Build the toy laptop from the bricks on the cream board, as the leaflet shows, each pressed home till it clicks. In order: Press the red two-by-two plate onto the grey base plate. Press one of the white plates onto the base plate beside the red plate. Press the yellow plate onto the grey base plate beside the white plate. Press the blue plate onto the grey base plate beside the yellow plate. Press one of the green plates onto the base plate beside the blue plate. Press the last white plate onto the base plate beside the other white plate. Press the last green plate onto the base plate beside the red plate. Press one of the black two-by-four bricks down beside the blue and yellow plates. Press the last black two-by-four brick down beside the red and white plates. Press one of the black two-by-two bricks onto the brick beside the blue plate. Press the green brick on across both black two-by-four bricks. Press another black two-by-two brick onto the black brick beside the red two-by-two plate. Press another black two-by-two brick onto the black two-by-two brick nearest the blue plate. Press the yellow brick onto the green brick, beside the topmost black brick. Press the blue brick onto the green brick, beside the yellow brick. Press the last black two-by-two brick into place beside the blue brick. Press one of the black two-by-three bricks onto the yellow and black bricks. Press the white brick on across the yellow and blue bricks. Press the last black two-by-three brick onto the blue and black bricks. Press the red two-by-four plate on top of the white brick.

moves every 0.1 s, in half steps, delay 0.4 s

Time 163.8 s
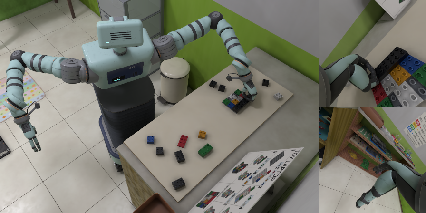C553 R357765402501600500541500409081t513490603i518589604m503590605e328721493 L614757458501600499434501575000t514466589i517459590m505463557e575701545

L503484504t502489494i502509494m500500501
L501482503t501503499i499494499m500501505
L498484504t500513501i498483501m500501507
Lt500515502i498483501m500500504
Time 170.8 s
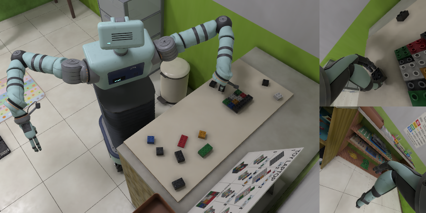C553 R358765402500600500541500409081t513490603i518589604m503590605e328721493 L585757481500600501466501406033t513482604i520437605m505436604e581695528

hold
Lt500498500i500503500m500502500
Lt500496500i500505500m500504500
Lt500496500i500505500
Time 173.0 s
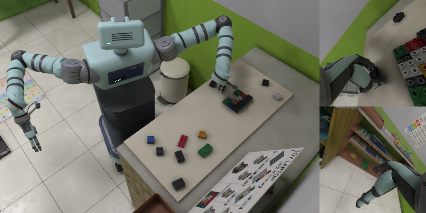C553 R358765402500600500541500409081t513490603i518589604m503590605e328721493 L585757480500600500458500409026t513481604i520442605m506442605e580695529

L517484459500536500500
L518486457500536500500
L519488456498536499500
L519488456498536499500t503476492m499511496
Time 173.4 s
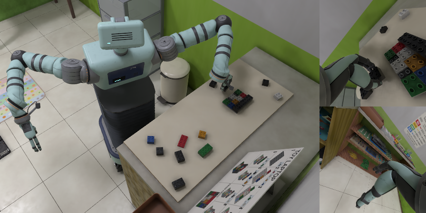C553 R358765402500600500541500409081t513490603i518589604m503590605e328721493 L588753475500600501435501424026t513481604i520442605m506442605e580694529

L519490456498538499500
L519490456498536499500
L519490456500536500500
L519490456500536500500
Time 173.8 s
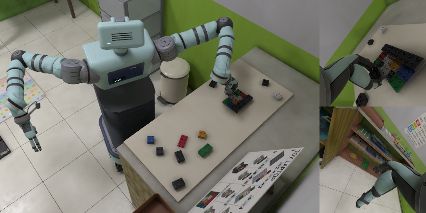C553 R358765402500600500541500409081t513490603i518589604m503590605e328721493 L592751466500600501417501445026t513481604i520442605m506442605e581694525

L517492455498536499500
L519492456498536499500
L519492456498536499500
L517492455498536499500
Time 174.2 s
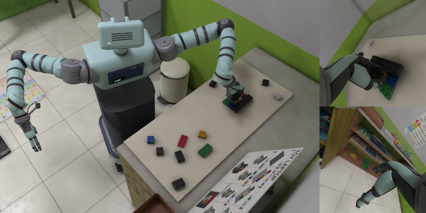C553 R358765402500600500541500409081t513490603i518589604m503590605e328721493 L596749455500600501405501470026t513480604i520442605m505442605e582694521

L516492457498536499500
L513492462498536499500e499494493
L503492486498536499500
L490494511497536501500
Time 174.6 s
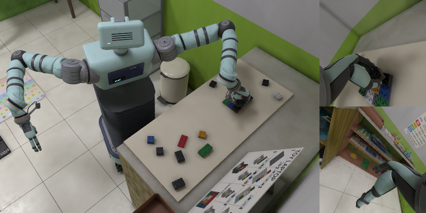C553 R358765402500600500541500409081t513490603i518589604m503590605e328721493 L601748445501600501400501497026t513480604i520442605m505442605e583695518

L484498526499536502500
L486502531500536500500
L488506527500536500500
L491508522500536500500
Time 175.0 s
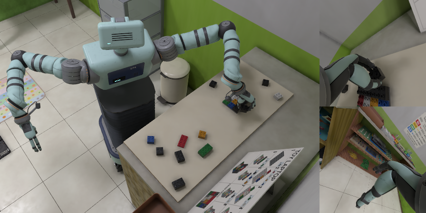C553 R358765402500600500541500409081t513490603i518589604m503590605e328721493 L603747437501600501403501524026t513480604i520442605m505442605e583694518

L493508517500536500500
L493510512499534502500
L496508507499526502500
L500506504500516500500
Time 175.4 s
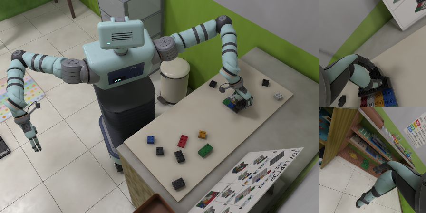C553 R358765402500600500541500409081t513490603i518589604m503590605e328721493 L600748443501600500414501550026t513480604i520442605m505442605e580694529

L499502502500506500500
hold
hold
hold
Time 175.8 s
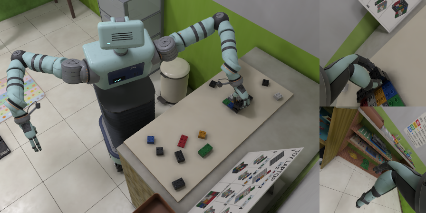C553 R358765402500600500541500409081t513490603i518589604m503590605e328721493 L599750445501600500428501570026t513480604i520442605m505442605e578694535

L501500503498502499500
L503502504498504499500
L503502504
L501502503500502500500
hold
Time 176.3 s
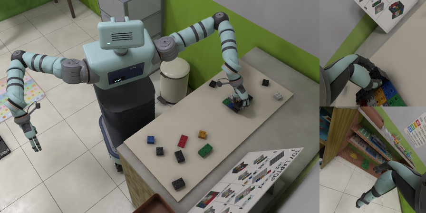C553 R358765402500600500541500409081t513490603i518589604m503590605e328721493 L599751445501600500430501572026t513480604i520442605m505442605e578694536

L501500503
L502500501
L502500501
L499502502
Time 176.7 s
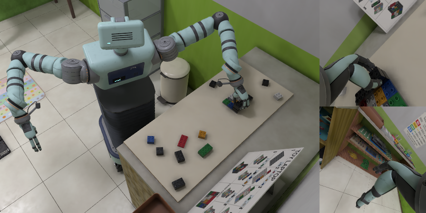C553 R358765402500600500541500409081t513490603i518589604m503590605e328721493 L599752445501600499432502573026t513480604i520442605m505442605e578695536

hold
hold
L499508502t503473490i498515495m499513495
L499514502t504468487i498517494m499515494
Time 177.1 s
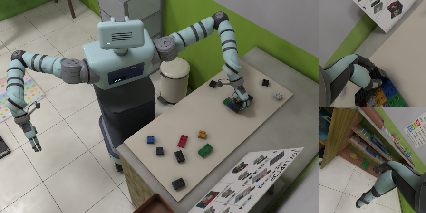C553 R358765402500600500541500409081t513490603i518589604m503590605e328721493 L600753445501600499432502574026t513480604i520442605m505442605e578695536

L499518502t504467486i498518494
L499518502m500516494
L499524502
L499528502
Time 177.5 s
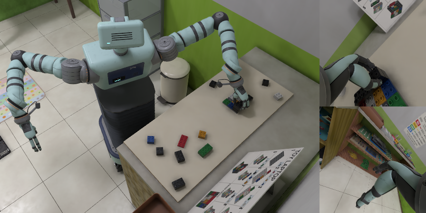C553 R358765402500600500541500409081t513490603i518589604m503590605e328721493 L599753445502600499432502574026t513480604i520442605m505442605e578695536

L501528503
hold
hold
L501514503t502483496i499509498m500508498
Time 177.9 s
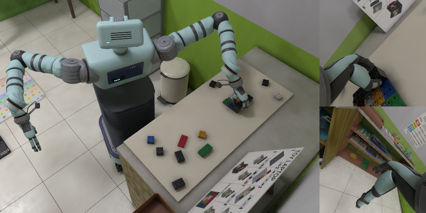C553 R357765402500600500541500409081t513490603i518589604m503590605e328721493 L599754445502600498432503574025t513479604i520442605m505442604e578694536

L501504503t500500501i500500501m500501500
L499504502t500501500i500499500m500499500
L499504502t500501500i500498500m500499500
Lt500501499i500498499m500498500
Lt500502500i500497500m500497500
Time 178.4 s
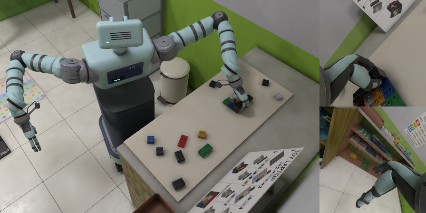C553 R357765402500600500541500409081t513490603i518589604m503590605e328721493 L599754445502600498432503573026t513479604i520442605m505441605e578695536

Lt500504500i500496500m500495500
Li500497500
Lm500499501
L499494502t500503501i500497500m500498501
